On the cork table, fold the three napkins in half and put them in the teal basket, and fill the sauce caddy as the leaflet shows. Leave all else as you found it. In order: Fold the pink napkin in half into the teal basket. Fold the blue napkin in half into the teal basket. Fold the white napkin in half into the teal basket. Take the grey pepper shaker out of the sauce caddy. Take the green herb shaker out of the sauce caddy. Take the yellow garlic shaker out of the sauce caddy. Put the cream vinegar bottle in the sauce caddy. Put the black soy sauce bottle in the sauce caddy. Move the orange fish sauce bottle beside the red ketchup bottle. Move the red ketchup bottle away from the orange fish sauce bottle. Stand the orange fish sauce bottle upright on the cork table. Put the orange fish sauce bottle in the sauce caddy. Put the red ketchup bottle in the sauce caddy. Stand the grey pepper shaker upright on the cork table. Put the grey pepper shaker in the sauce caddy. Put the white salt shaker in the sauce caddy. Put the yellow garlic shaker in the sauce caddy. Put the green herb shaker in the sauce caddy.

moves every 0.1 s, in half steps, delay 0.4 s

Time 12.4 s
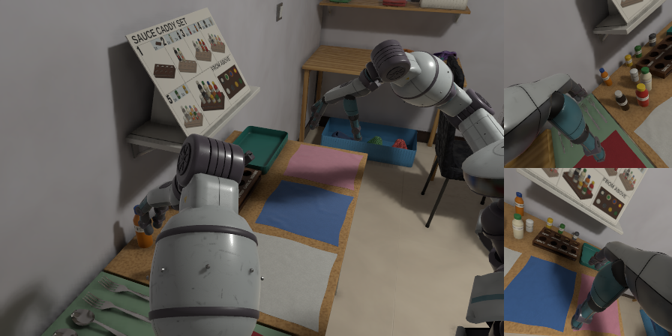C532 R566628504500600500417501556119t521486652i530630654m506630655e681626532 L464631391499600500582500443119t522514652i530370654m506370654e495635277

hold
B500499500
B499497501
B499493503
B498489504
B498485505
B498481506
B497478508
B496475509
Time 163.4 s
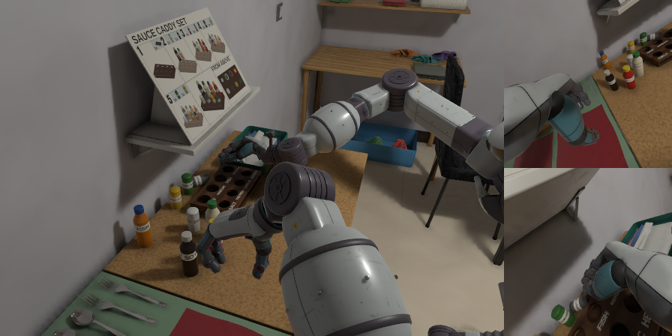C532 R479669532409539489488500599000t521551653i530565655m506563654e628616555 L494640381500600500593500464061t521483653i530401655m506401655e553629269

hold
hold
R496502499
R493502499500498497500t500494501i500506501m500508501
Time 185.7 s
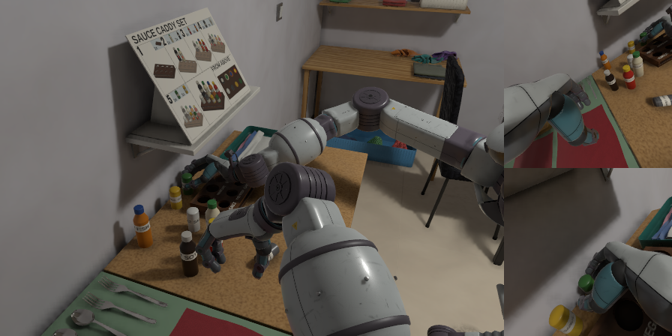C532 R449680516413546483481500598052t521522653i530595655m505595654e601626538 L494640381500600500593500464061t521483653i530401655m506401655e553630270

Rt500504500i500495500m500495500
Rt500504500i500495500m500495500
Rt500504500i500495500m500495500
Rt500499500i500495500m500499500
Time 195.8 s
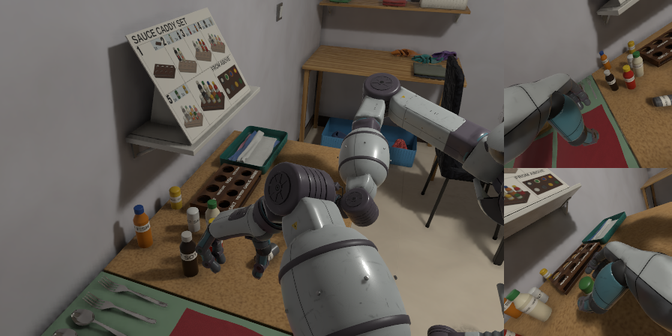C532 R522676475412547495494500600058t521519653i530597654m506597654e610615544 L494640381500600500593500464061t521483653i530401655m506401655e553629269

R462466530501492499500e535480515
R447484541500492500500e531494517
R439494547500492500500e525502514
R437498548501492499500e522506515
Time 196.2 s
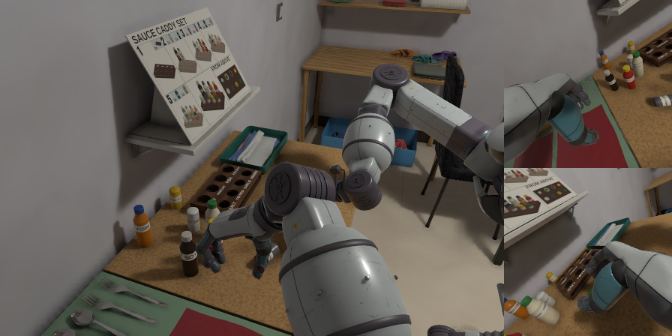C532 R520665476413549493492500600058t521519653i530597654m506597654e617607546 L494640381500600500593500464061t521483653i530401655m506401655e553629270

R437498548501494499500e516506512
R437498546500494500500e510502507
R434502543500492500500
R433506539500492500500
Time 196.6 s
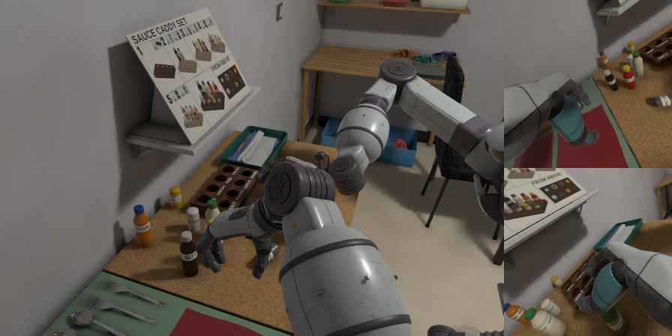C532 R507663486414550488486500599058t521519653i530597654m506597654e622607549 L494640381500600500593500464061t521483653i530401655m506401655e553629269

R431508535
R429512530500496503500e478512491
R428514526499496504500e475510488
R428516523499496504500
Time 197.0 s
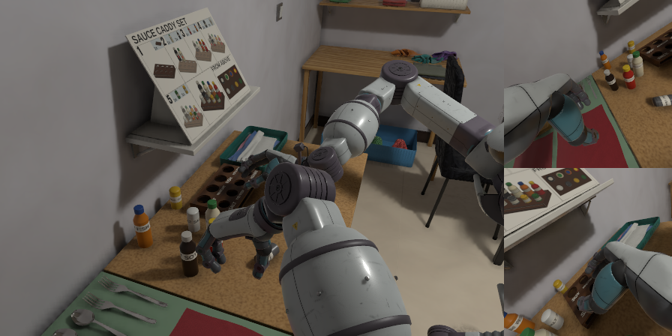C532 R493663494415550483481500598058t521519653i530597654m506597654e623608550 L494640381500600500593500464061t521483653i530401655m506401655e553629269

R428518523500496503500
R427518518500496503500
R428522511e456520477
R428528499e447516466
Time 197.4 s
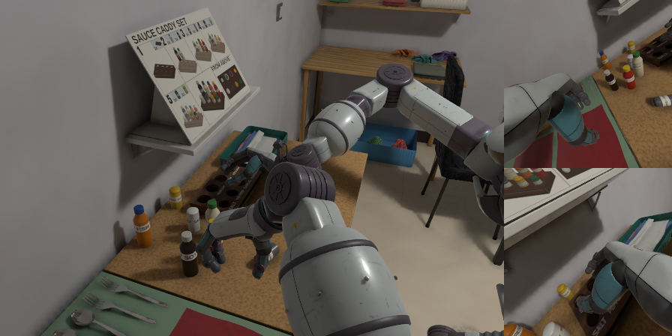C532 R479665499415548481478500598058t521519653i530597654m506597654e618611548 L494640381500600500593500464061t521483653i530401655m506401655e553630270

R429528492
R436532488
R444526487
R460520491
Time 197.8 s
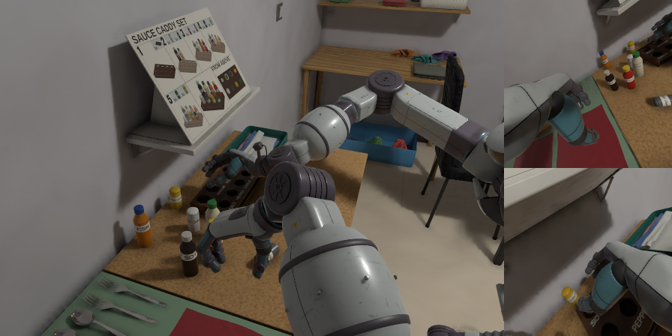C532 R464669501415548479476500597058t521519653i530597654m506597654e609614543 L494640381500600500593500464061t521483653i530401655m506401655e553629270

R476512494
R490506496
hold
hold
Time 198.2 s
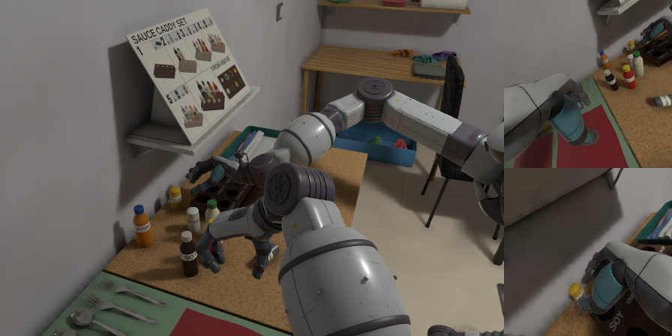C532 R454673499415548479476500597058t521519653i530597654m506597654e601618537 L494640381500600500593500464061t521483653i530401655m506401655e553629270

R497502500
R493504499
R489508498
R484512494
R478512494499498501500
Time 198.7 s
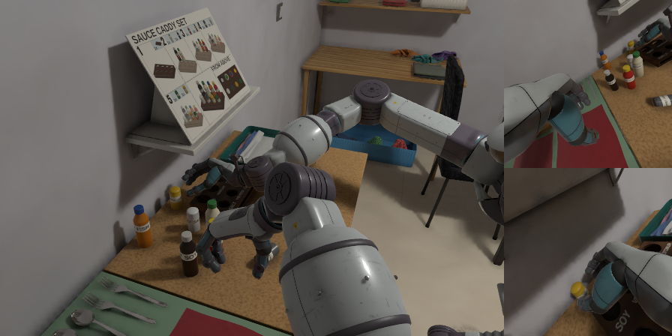C532 R452674499414547480477500597058t521519653i530597654m506597654e599619536 L494640381500600500593500464061t521483653i530401655m506401655e553629269

R474514493
R474514496e478506480
R476516494
R478512494
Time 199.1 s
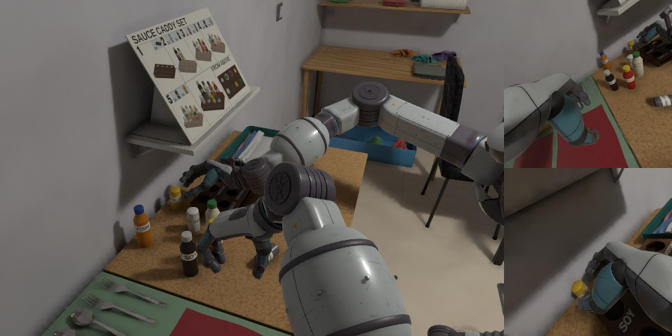C532 R449676498414547479476500597058t521519653i530597654m506597654e597621534 L494640381500600500593500464061t521483653i530401655m506401655e553629269

R483512495
R486508498
R491504498
R496502499
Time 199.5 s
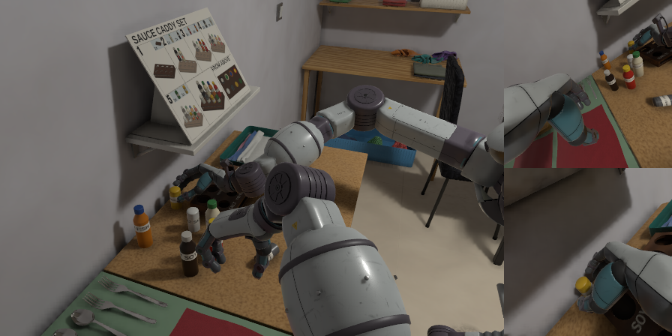C532 R444679497414547478476500597058t521519653i530597654m506597654e593623530 L494640381500600500593500464061t521483653i530401655m506401655e553629270

hold
hold
hold
Rt500503500i499497500m500497500
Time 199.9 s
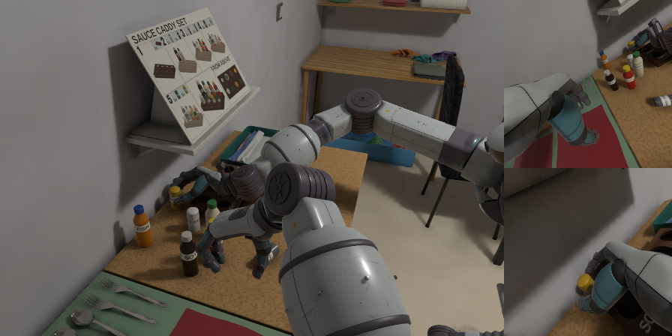C532 R442680496414547478476500597058t521519653i530597654m506597654e591624528 L494640381500600500593500464061t521483653i530401655m506401655e553629270

Rt500505500i499495500m500495500
hold
Rt500504500i500495500m500495500
Rt500503500i500495500m500495500
Rt500503500m500495500
Rt500503500i500495500m500495500
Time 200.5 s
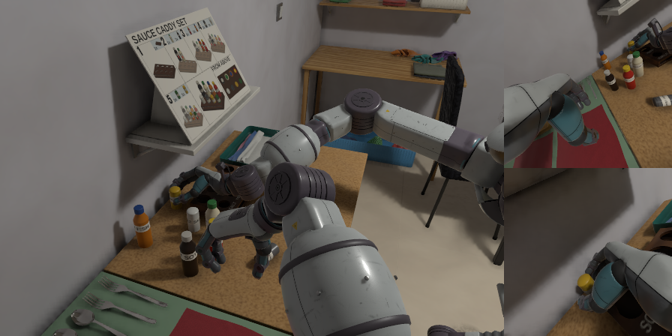C532 R442680496414547478476500597050t521523653i529593654m506593654e591624528 L494640381500600500593500464061t521483653i530401655m506401655e553629270

Rt500504500i500496500m500495500
Ri500496500m500495500
Rt500504500i500496500m500495500
Rt500504500i500496500m500495500
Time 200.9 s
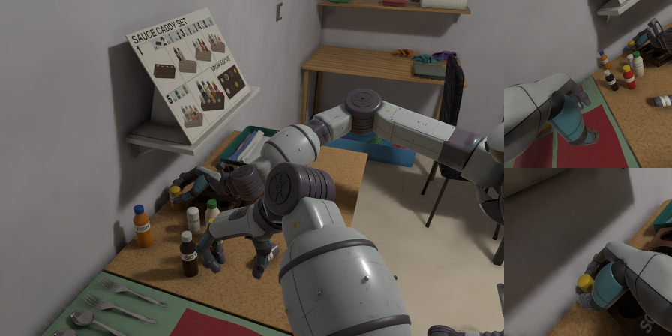C532 R442680496414547478476500597041t521526653i529588654m506587654e591624528 L494640381500600500593500464061t521483653i530401655m506401655e553629270

Rt500499500i500495500m499500500
Rt500501500i501500500m500499500
Rt500508499i500497499m500497499
Rt501516497i500493498m500495498
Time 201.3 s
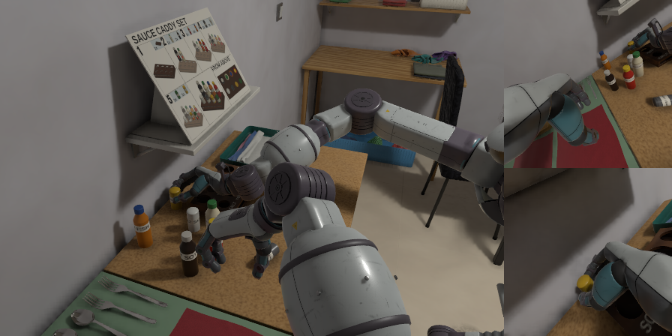C532 R442680496414547479476500597033t521529653i529582655m506582655e591624528 L494640381500600500593500464061t521483653i530401655m506401655e553629270

Rt502520496i500489497m500493498
Ri500489497
Rt501519496i500488497m501492498
Rt501519495
hold
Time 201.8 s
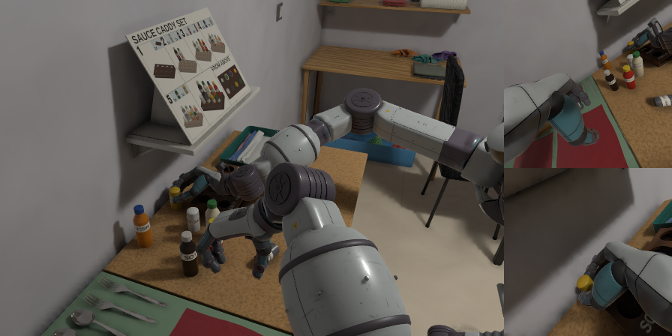C532 R442680496414547478476500597030t522531653i530582654m506581655e591624528 L494640381500600500593500464061t521483653i530401655m506401655e553629270

hold
hold
R500496500
R500490500
